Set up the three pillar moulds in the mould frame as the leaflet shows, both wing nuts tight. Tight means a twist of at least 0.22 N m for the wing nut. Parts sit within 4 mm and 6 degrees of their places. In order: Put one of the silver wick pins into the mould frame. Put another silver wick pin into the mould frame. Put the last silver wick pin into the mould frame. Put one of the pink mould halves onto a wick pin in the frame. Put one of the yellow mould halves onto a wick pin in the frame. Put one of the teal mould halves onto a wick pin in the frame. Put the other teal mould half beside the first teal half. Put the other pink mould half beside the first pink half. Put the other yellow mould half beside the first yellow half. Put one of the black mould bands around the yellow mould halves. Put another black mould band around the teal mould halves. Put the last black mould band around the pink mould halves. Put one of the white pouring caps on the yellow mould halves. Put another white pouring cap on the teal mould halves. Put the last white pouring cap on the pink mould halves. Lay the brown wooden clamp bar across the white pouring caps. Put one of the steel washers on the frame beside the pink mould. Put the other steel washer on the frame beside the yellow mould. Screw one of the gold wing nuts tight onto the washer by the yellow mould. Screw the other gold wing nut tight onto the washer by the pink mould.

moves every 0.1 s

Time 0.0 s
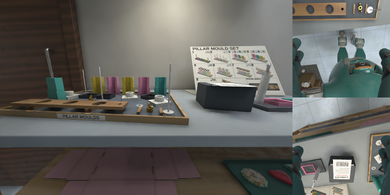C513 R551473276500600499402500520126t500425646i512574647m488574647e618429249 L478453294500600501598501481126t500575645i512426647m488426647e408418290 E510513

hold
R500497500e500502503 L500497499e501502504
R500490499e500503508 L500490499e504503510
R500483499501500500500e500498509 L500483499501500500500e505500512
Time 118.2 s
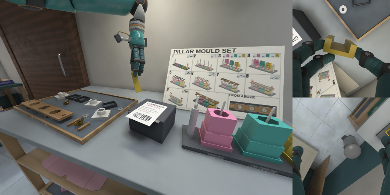C522 R598477211500600499460501592126t500425646i512574647m488574647e601443142 L492512353494600492470506595036t500528645i512467647m488482644e425459330 E540522

L552482466503530495500
L551482465504530496500
L549484464503529497500
L548483463503529497500
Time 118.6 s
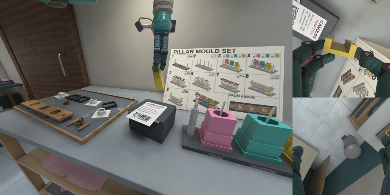C522 R598477211500600499460501592126t500425646i512574647m488574647e601443142 L514505337497600499515501599036t500528645i512467647m488482644e439457331 E540522

L547483461504530497500
L546483460505529498500
L544483458505529499500
L544483457505529499500
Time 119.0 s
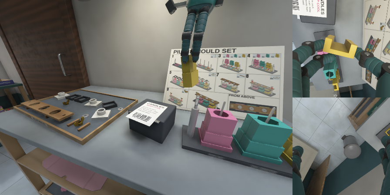C522 R598477211500600499460501592126t500425646i512574647m488574647e601443142 L534497319501600507557493582036t500528645i512467647m488482644e458454329 E540522

L542483456505529500500
L541483455505529501500
L541484454505529501500e546481476
L541487453506529501500e543475470
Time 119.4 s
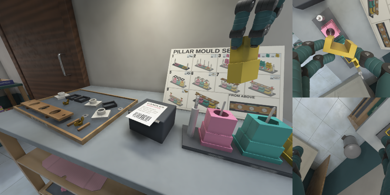C522 R598477211500600499460501592126t500425646i512574647m488574647e601443142 L552490299504599514587489548036t500528645i512467647m488482644e479448320 E540522

L541493454507529502500e544482467
L542500455507530502500
L541514460506528503500
L538523467506525503500
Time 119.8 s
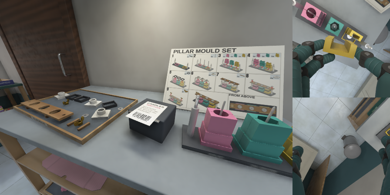C522 R598477211500600499460501592126t500425646i512574647m488574647e601443142 L570493280507597522599491506036t500528645i512467647m488482644e498444305 E540522

L532539478505521503500
L526550488504516502500
L519555498503510500500
L512555505501506500500
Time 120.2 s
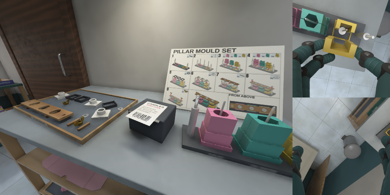C522 R598477211500600499460501592126t500425646i512574647m488574647e601443142 L580514276509596526599495484036t500528645i512467647m488482644e509454296 E540522

L506546507
L503533506
L501517504
hold
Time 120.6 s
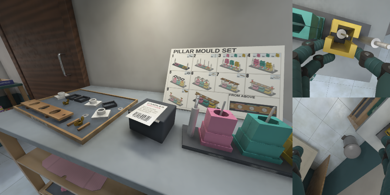C522 R598477211500600499460501592126t500425646i512574647m488574647e601443142 L582526278509596525598495483036t500528645i512467647m488482644e510463296 E540522

hold
L500500500501500500500
hold
hold
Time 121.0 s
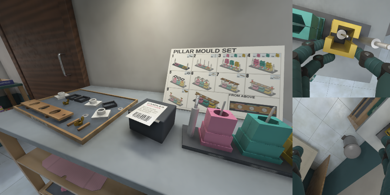C522 R598477211500600499460501592126t500425646i512574647m488574647e601443142 L582526278509596526598495483036t500528645i512467647m488482644e510463296 E540522

L503501502500499501500
L505502504501499501500
L505503504501499501500
L504503503501499501500
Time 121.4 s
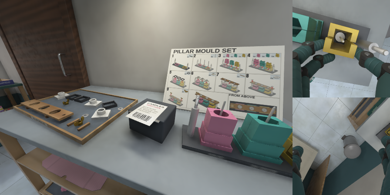C522 R598477211500600499460501592126t500425646i512574647m488574647e601443142 L584527279507596527599497484036t500528645i512467647m488482644e511463294 E540522

L502504501
L500504500
L500504500
L500504500
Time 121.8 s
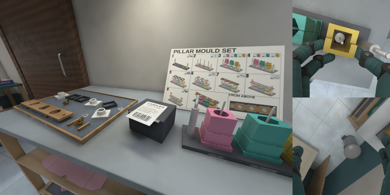C522 R598477211500600499460501592126t500425646i512574647m488574647e601443142 L584529280507596527599497484036t500528645i512467647m488482644e512465293 E540522

L500504499
L499503497
L499502497
L499502499
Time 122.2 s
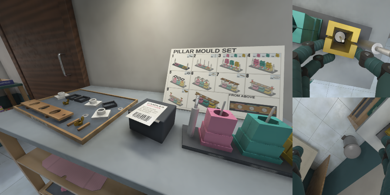C522 R598477211500600499460501592126t500425646i512574647m488574647e601443142 L584531279507596528599497484036t500528645i512467647m488482644e512465293 E540522

L500503500
L500503501
L500502501
L501501502
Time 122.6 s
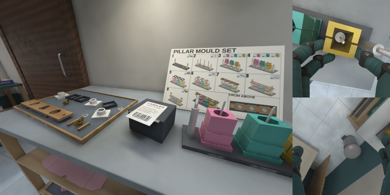C522 R598477211500600499460501592126t500425646i512574647m488574647e601443142 L584531279507596528599497484036t500528645i512467647m488482644e512466293 E540522

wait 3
L500500500t500495499i500509498
Lt500501500i500501500
Lt500502500i500499500m500498500
Lt500503500i500497500m500497500
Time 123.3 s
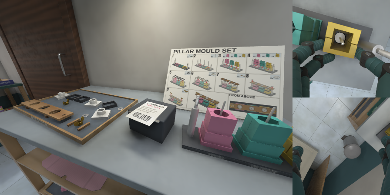C522 R598477211500600499460501592126t500425646i512574647m488574647e601443142 L584531279507596527599497484039t500530645i512466647m488481644e512466293 E540522

Lt500503500i500496500m500495500
Lt500508500i500492500m500487501
L500499500t500509501m500483502
L500496500i500497500m500485502
